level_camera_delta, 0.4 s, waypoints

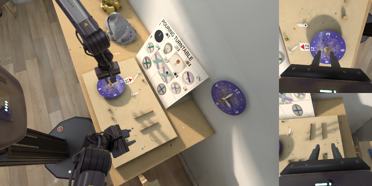R 3 643 90, 56 79 26, 44 0 -90, 39. L -109 663 385, 4 100 2, -93 5 -36, 30. Base. Camera 767, 6 90 43, 100 -7 0

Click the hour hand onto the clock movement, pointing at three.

R501500501 L541503485504433475497 B499499500
